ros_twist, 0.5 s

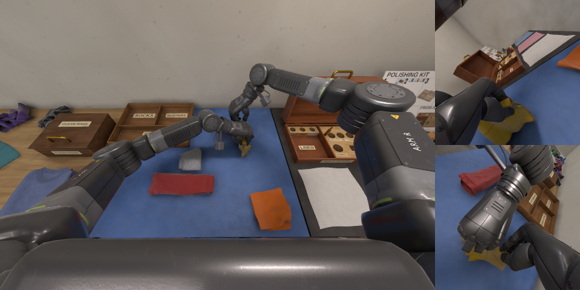R 534 -106 138, 3 -25 -97, -10 96 -25, 0, tips 14 35 124, 24 47 125, 4 49 126, -13 47 122, -28 49 109. L 448 -126 97, 7 -30 -95, -12 95 -30, 1, tips 14 -36 126, 19 -52 126, 4 -52 126, -13 -49 122, -28 -50 109. Base. Head 0 54. Camera 68 -1 623, 57 0 -82, 0 -100 0

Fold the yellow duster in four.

right_twist: {linear: {x: 0.000, y: 0.010, z: -0.002}, angular: {x: -0.09, y: -0.01, z: 0.00}}
right_gripper: {position: 0.000}
right_thumb: {thumb_x: 0.000, thumb_y: 0.000, thumb_z: 0.000}
right_index: {index_x: 0.000, index_y: 0.000, index_z: 0.000}
right_middle: {middle_x: 0.000, middle_y: 0.000, middle_z: 0.000}
right_ring: {ring_x: 0.000, ring_y: 0.000, ring_z: 0.000}
right_little: {little_x: 0.000, little_y: 0.000, little_z: 0.000}
left_twist: {linear: {x: 0.001, y: 0.006, z: 0.000}, angular: {x: -0.11, y: -0.02, z: -0.01}}
left_gripper: {position: 0.000}
left_thumb: {thumb_x: 0.000, thumb_y: 0.000, thumb_z: 0.000}
left_index: {index_x: 0.000, index_y: 0.000, index_z: 0.000}
left_middle: {middle_x: 0.000, middle_y: 0.000, middle_z: 0.000}
left_ring: {ring_x: 0.000, ring_y: 0.000, ring_z: 0.000}
left_little: {little_x: 0.000, little_y: 0.000, little_z: 0.000}
cmd_vel: {linear: {x: 0.000, y: 0.000}, angular: {z: 0.000}}
head: {pan: 0.00, tilt: 0.00}
